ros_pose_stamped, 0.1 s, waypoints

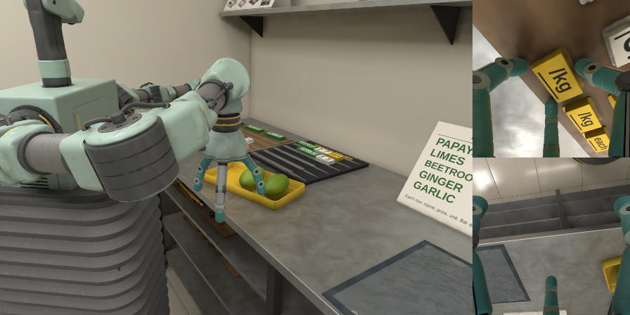R 440 -110 188, 0 0 -100, 0 100 0, 142, tips 0 -82 147, 71 41 147, -71 41 147. L 170 817 26, 0 0 -100, 73 69 0, 62, tips 0 39 147, 33 -19 146, -34 -19 146. Base. Camera 540 -748 523, -11 93 -36, 99 12 0
right_pose: {position: {x: 0.4398, y: -0.1099, z: 0.1884}, orientation: {x: -0.001, y: -1.000, z: 0.000, w: 0.001}}
right_gripper: {position: 0.1421}
right_thumb: {thumb_x: 0.0000, thumb_y: -0.0818, thumb_z: 0.1467}
right_index: {index_x: 0.0707, index_y: 0.0408, index_z: 0.1467}
right_middle: {middle_x: -0.0707, middle_y: 0.0408, middle_z: 0.1467}
left_pose: {position: {x: 0.1700, y: 0.8174, z: 0.0262}, orientation: {x: -0.395, y: -0.919, z: 0.000, w: 0.002}}
left_gripper: {position: 0.0617}
left_thumb: {thumb_x: 0.0000, thumb_y: 0.0390, thumb_z: 0.1467}
left_index: {index_x: 0.0335, index_y: -0.0191, index_z: 0.1463}
left_middle: {middle_x: -0.0339, middle_y: -0.0192, middle_z: 0.1464}
base: {forward: 0.0000, left: 0.0000, turn_left: 0.000}

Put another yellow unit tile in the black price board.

right_pose: {position: {x: 0.4399, y: -0.1098, z: 0.1884}, orientation: {x: -0.001, y: -1.000, z: -0.001, w: 0.001}}
left_pose: {position: {x: 0.1699, y: 0.8174, z: 0.0263}, orientation: {x: -0.390, y: -0.921, z: -0.002, w: 0.002}}
left_gripper: {position: 0.0513}
left_thumb: {thumb_x: 0.0000, thumb_y: 0.0310, thumb_z: 0.1467}
left_index: {index_x: 0.0270, index_y: -0.0152, index_z: 0.1463}
left_middle: {middle_x: -0.0270, middle_y: -0.0153, middle_z: 0.1464}
base: {forward: -0.0003, left: -0.0001, turn_left: 0.001}
